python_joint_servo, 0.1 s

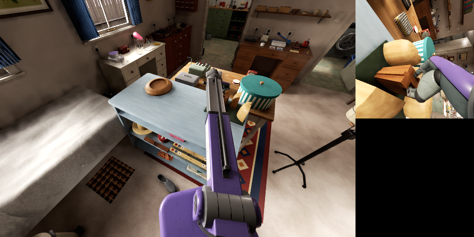R joints 18 94 250 -41 -78 25, 740 -358 135, -42 -28 -86, 63 -78 -6, 13, tips 15 25 122, 15 70 123, 6 36 87, -8 31 78, -19 32 71. Torso joints 626. Base. Head -12 49. Camera 33 154 754, 65 -13 -75, -20 -98 0
arm.servo_j([0.314, 1.635, 0.250, -0.715, -1.363, 0.440])
arm.gripper.move(0.013)
arm.move_thumb(0.015, 0.025, 0.122)
arm.move_index(0.015, 0.070, 0.123)
arm.move_middle(0.006, 0.036, 0.087)
arm.move_ring(-0.008, 0.031, 0.078)
arm.move_little(-0.019, 0.032, 0.071)
torso.move(0.626)
base.move(0.000, 0.000, 0.000)
head.move(-0.201, 0.849)

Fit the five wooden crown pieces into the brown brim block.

arm.gripper.move(0.006)
arm.move_thumb(0.015, 0.031, 0.122)
arm.move_index(0.015, 0.066, 0.123)
arm.move_ring(-0.009, 0.031, 0.077)
arm.move_little(-0.018, 0.032, 0.071)
